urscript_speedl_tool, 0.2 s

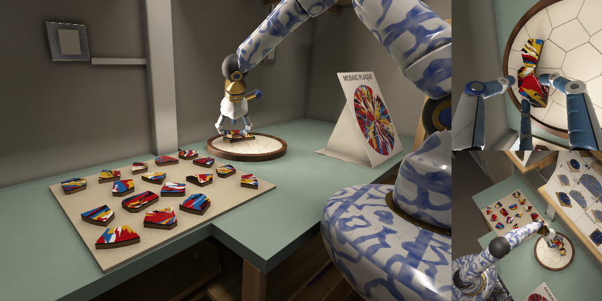R 30 221 899, 1 81 58, 0 58 -81, 49, tips 0 -31 145, 29 15 146, -30 15 146. Base. Camera 294, 0 32 95, 100 -1 0

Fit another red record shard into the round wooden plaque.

speedl(in_tool([0.019, -0.183, 0.146, -0.01, -0.55, -0.77]), a=5)
rq_move(194)
set_thumb([0.000, 0.000, 0.000])
set_index([0.000, 0.000, 0.000])
set_middle([0.000, 0.000, 0.000])
set_base([0.000, 0.000, 0.00])
